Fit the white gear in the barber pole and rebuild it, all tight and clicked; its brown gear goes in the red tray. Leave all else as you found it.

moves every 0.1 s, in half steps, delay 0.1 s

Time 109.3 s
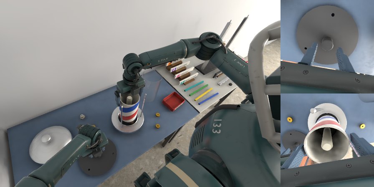C550 R505636346500600500582500557110e576567368 L473678296500600500582500557048e455584234

hold
hold
R500500500500500500496
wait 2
R500482500
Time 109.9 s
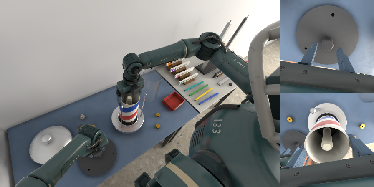C550 R505636346500600500582500557096e576567368 L473678296500600500582500557048e455584234

R500460500
R500432500
R502408500
R502394500
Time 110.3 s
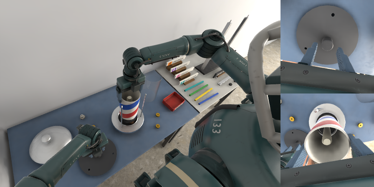C550 R505625346500600500582500557096e577561367 L473678296500600500582500557048e455584234

R500392498
R500392498
R501392498e502446475
R502394500
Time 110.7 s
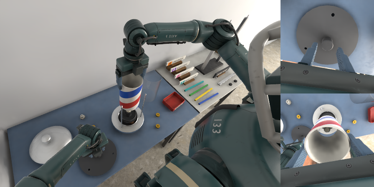C550 R505601346500600500582500557096e578550363 L473678296500600500582500557048e455584234

R506400507500502500500
R519420530500504500500
R538440557500506500500
R551464578500508500500
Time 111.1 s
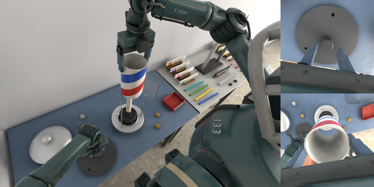C550 R507583349500600500583500556096e580543361 L473678296500600500582500557048e455584234

R558484589500508500500
R559496593500506500500
R558502591500506500500
R558506591500506500500e557506534
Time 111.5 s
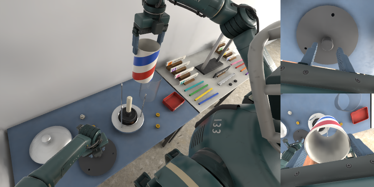C550 R521578370500600500586500551096e595544371 L473678296500600500582500557048e455584234

R558508591500506500500e554506528
R558508589500506500500
R558510589500506500500
R558512591500506500500
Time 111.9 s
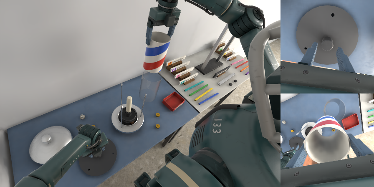C550 R534580390500600500588500547096e606546377 L473678296500600500582500557048e455584234

R558514591500506500500
R558520589502508500500
R557528585502508500500
R552542580500506500500
